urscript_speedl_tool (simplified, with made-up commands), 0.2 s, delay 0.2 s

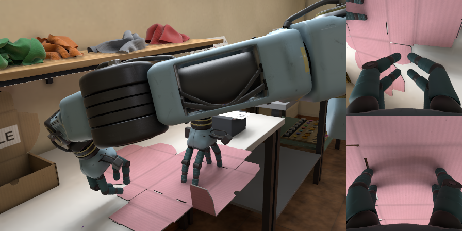R 63 413 787, 0 100 0, -62 0 -79, 112, tips 18 -66 131, 19 66 131, -19 66 131, -19 -66 131. L -161 379 678, 30 86 40, -53 50 -68, 11, tips 19 14 131, 19 -13 131, -19 -14 131, -19 14 131. Base. Camera 428, -2 30 96, 100 5 0

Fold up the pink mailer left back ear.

right: speedl(in_tool([0.000, 0.000, 0.000, 0.00, 0.00, 0.00]), a=5)
right: rq_move(26)
right: set_thumb([0.000, 0.000, 0.000])
right: set_index([0.000, 0.000, 0.000])
right: set_middle([0.000, 0.000, 0.000])
right: set_ring([0.000, 0.000, 0.000])
left: speedl(in_tool([0.000, 0.000, 0.000, 0.00, 0.00, 0.00]), a=5)
left: rq_move(230)
left: set_thumb([0.000, 0.000, 0.000])
left: set_index([0.000, 0.000, 0.000])
left: set_middle([0.000, 0.000, 0.000])
left: set_ring([0.000, 0.000, 0.000])
set_base([0.000, 0.000, 0.00])
